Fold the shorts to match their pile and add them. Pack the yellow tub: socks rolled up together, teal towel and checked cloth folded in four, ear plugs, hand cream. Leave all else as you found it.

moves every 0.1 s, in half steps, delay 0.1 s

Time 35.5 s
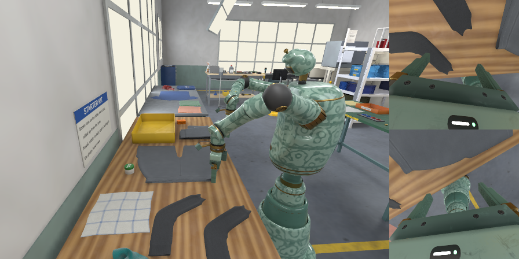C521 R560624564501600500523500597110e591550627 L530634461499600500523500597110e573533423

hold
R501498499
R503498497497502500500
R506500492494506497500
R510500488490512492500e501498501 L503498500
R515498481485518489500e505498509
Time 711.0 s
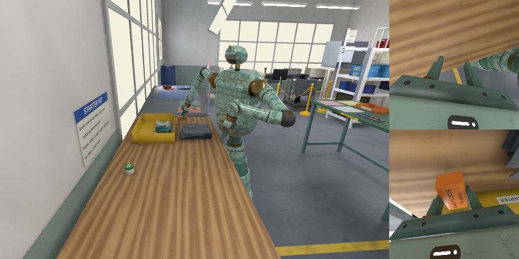C521 R474663758467594492525500403049e526550773 L551629559475596512544500590050e632584526

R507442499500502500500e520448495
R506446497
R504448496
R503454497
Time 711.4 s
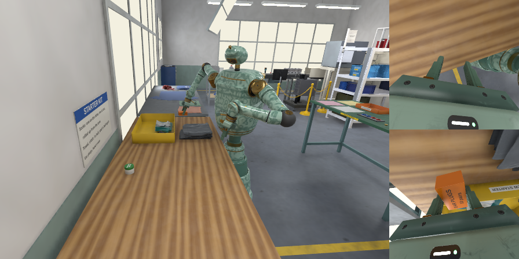C521 R475650757467594492524500403049e531539772 L551629559475596512544500590050e632584526

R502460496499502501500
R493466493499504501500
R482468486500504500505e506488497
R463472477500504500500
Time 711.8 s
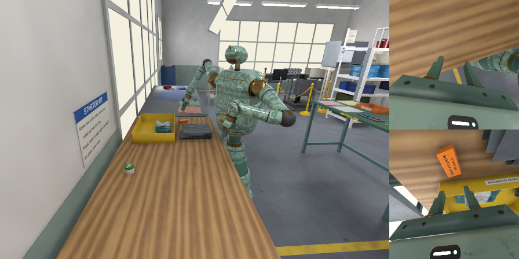C521 R475642756466594492522500402044e532530770 L551629559475596512544500590050e632584526

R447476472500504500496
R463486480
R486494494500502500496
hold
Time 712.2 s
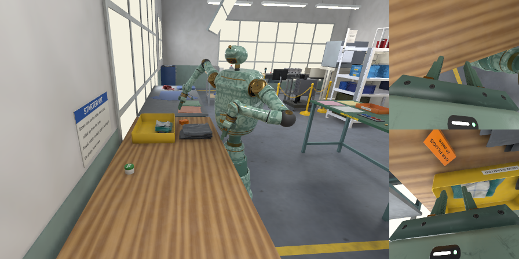C521 R466638751467594493520500402031e529530769 L551630559476596512544500590050e632584526

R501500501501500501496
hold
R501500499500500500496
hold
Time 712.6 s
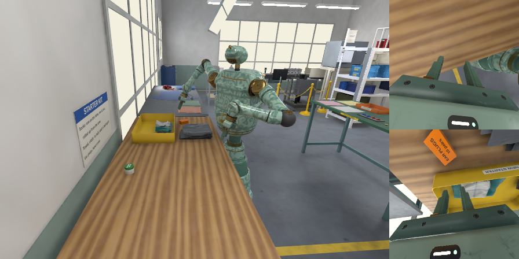C521 R466638752466594494519500402023e529530769 L551629559475596512544500590050e632584526

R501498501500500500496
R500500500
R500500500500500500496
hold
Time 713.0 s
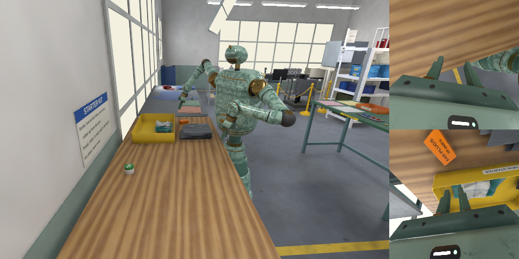C521 R466638751466594494519500402015e529530769 L551629559475596512544500590050e632584526

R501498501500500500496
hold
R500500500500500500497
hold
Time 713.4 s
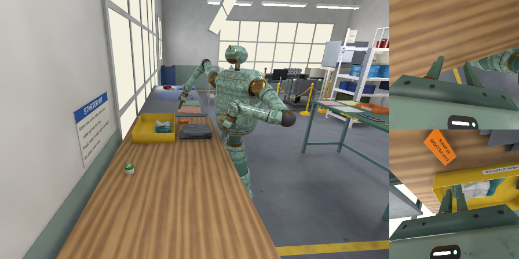C521 R467638752466594494519500402006e529530769 L551629559475596512544500590050e632584526

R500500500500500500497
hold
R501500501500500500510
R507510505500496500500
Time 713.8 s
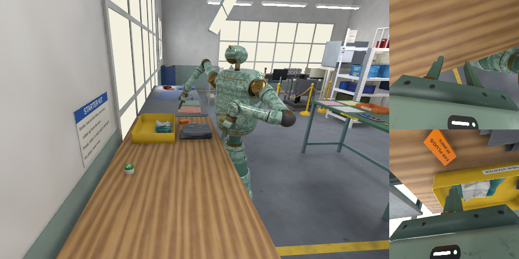C521 R466638752466594494519500402002e529530769 L551629559475596512544500590050e632584526

R514520506500492500512
R517524509500492500500
R518526511500492500513
R519528509500490500500
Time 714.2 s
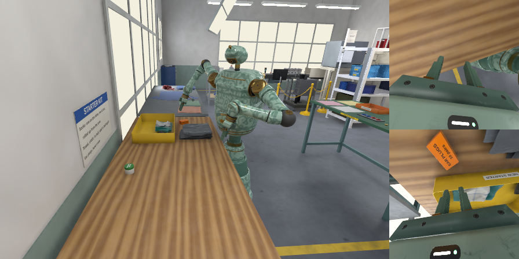C521 R469642753467594492524500403034e529531769 L551629559475596512544500590050e632584526

R519528509500488500513
R521530511500488500500
R521532514500490500514
R521530511500490500500
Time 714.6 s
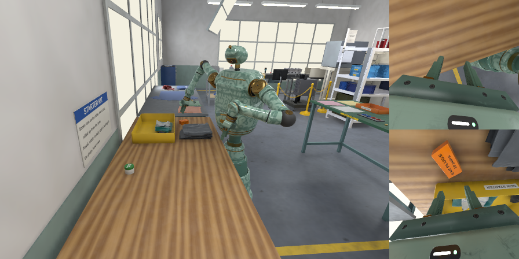C521 R474649756467594489532500405061e526533769 L551629559475596512544500590050e632584526

R521528511500490500511
R521528511500490500500
R518528511500490500511
R517526509500490500500e490516501
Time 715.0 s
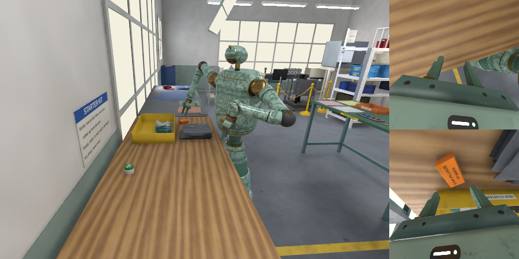C521 R478655758468594486540500408084e522536769 L551629559475596512544500590050e632584526

R515522508500492500500e503516506
R510512505e500512503
R504504502e501504501
Re500498500
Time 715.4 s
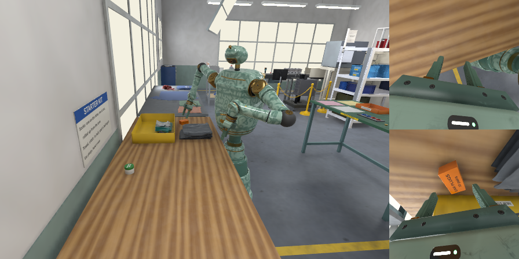C521 R481659759469594485544500410084e521539769 L551629559475596512544500590050e632584526

hold
hold
R499512501500500500503
R497524500500500500496
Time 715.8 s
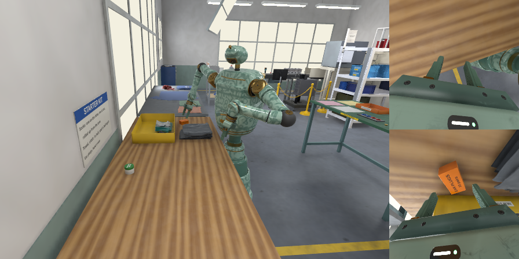C521 R481659759469594485544500410084e520539769 L551629559475596512544500590050e632584526

R494530497
R493530495500498500496
R494532497
R496532498501500499496
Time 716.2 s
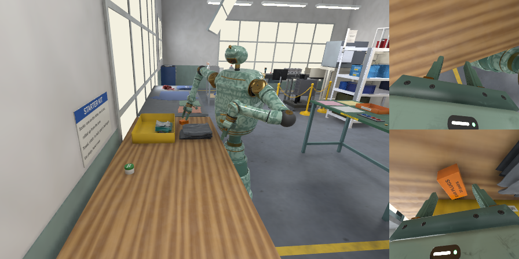C521 R479666759469594484545500411083e520545771 L551629559475596512544500590050e632584526

R496530498
R496526498
R499514499
hold
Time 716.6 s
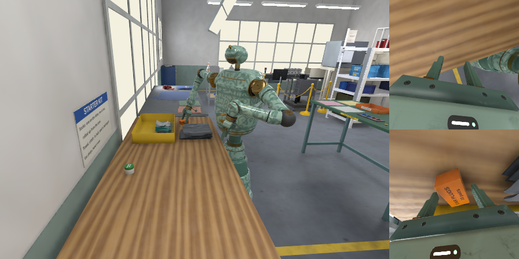C521 R478673758470594485545500411079e521553771 L551629559475596512544500590050e632584526

hold
R500500500500500500503
hold
R500500500500500500496
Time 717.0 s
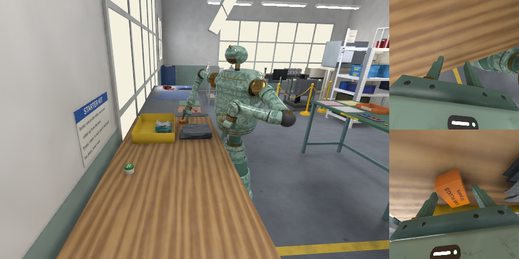C521 R478673758470594485545500410082e521553772 L551629559475596512544500590050e632584526

R501498501500500500495
hold
hold
R499500499
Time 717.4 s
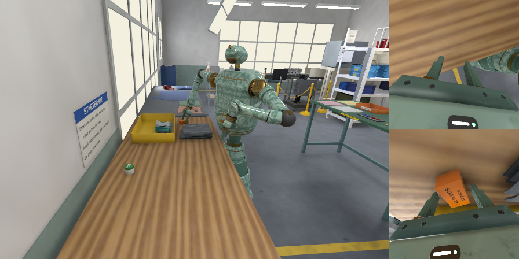C521 R479673758470594485545500410077e521553772 L551629559475596512544500590050e632584526

hold
R500502500
R500506500500500500503
R499508499500500500497
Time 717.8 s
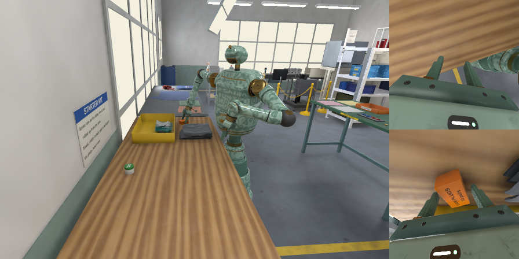C521 R478673758470594485545500410078e521553772 L551629559475596512544500590050e632584526

R499510499
R499510499
R499508499499502501500
R500506500
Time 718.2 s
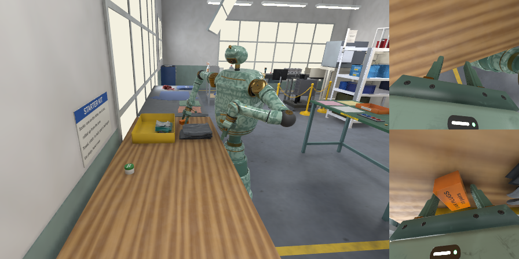C521 R478675758470594485545500410074e521556772 L551629559475596512544500590050e632584526

hold
R501500499
R499500499500500500503
R500500500
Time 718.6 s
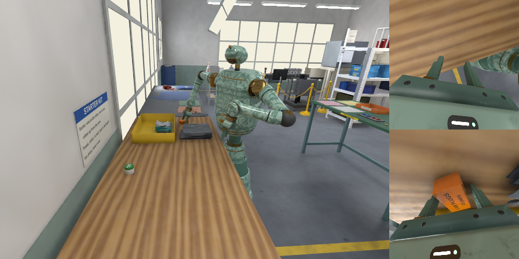C521 R478676758469594485544500410074e521557772 L551629559475596512544500590050e632584526

R500498500500500500495
hold
hold
hold
R500500500500500500492
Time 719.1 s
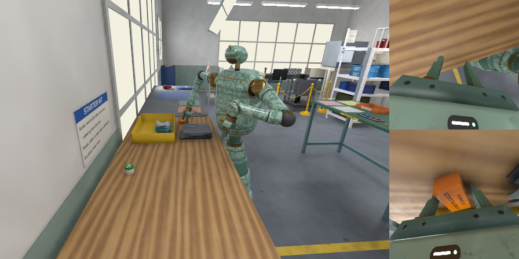C521 R478676758469594485544500410072e521557772 L551629559475596512544500590050e632584526

hold
R500500500500500500492
hold
R500500500500500500492
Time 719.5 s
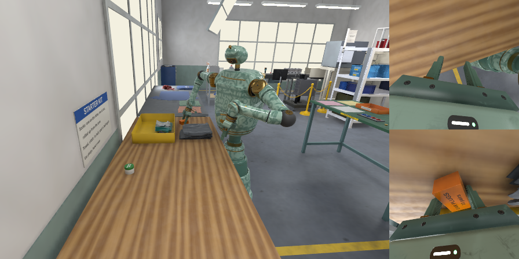C521 R478676758469594485544500410056e521557772 L551629559475596512544500590050e632584526

hold
R501498501500500500492
hold
R501500499500500500492
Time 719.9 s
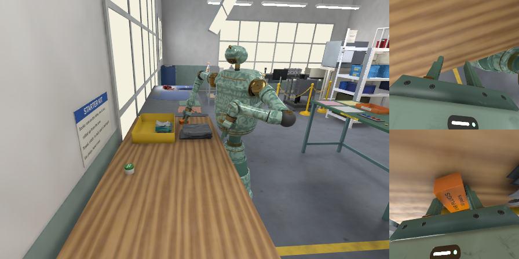C521 R478676758469594485544500410050e521557772 L551629559475596512544500590050e632584526

hold
hold
hold
R500492500
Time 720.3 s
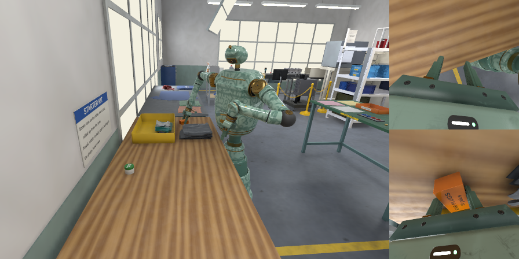C521 R478676758469594485544500410050e521557772 L551629559475596512544500590050e632584526

R500484500
R501482501
R501482501501502501500e504484502
R500482500e507484502
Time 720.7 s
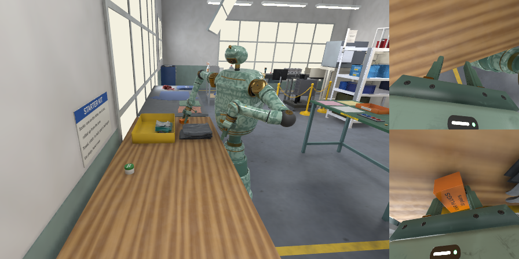C521 R478674758469594485544500410050e521555772 L551629559475596512544500590050e632584526

R500480500500502500500e506484500
R501480501e506482500
R500482500500502500500e499482499
R501482501e501482499
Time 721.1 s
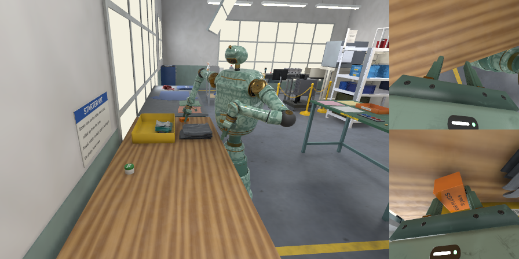C521 R478670758469594486543500410050e523551772 L551629559475596512544500590050e632584526

R503486500500502500500e501486499
R501490499e499494499
Re500498500
hold
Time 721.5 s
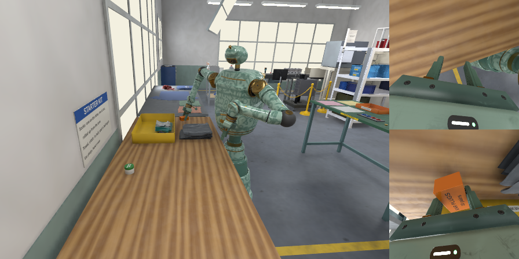C521 R478667758469594486541501409050e523548772 L551629559475596512544500590050e632584526

hold
R500480500500504500500
R500458500500506500500
R499452499500508500500
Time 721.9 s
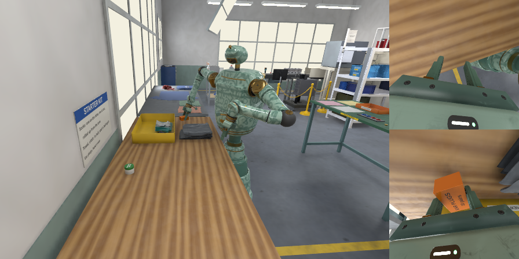C521 R478665758468594487540500408050e523546772 L551629559475596512544500590050e632584526

R497454497499508499500
R497458497499508499500
R497460497500508500500
R496462496499508501500
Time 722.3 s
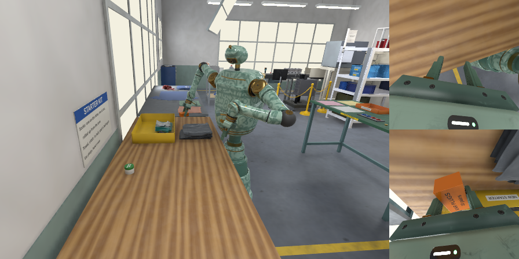C521 R478655758468594489535500406050e524536770 L551629559475596512544500590050e632584526

R499466496500508500500e510474493
R497472494500508500500e513480496
R495476494500508500500e510482496
R492478494500506500500e503486494
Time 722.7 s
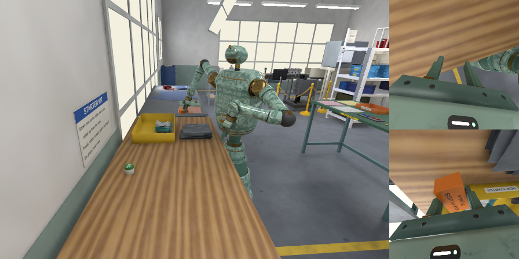C521 R477648757467594491528500404050e526531768 L551629559475596512544500590050e632584526

R486482491500506500500e499490496
R479484486499506499500e493494495
R470486482500504500500e486496494
R463486480500504500500e480500493
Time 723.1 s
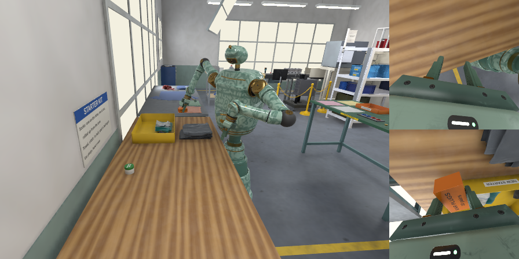C521 R474643754467594492524500403050e526528767 L551629559475596512544500590050e632584526

R457488477500506500500e480504496
R454490477499506501500
R453492478499506501500
R456494478
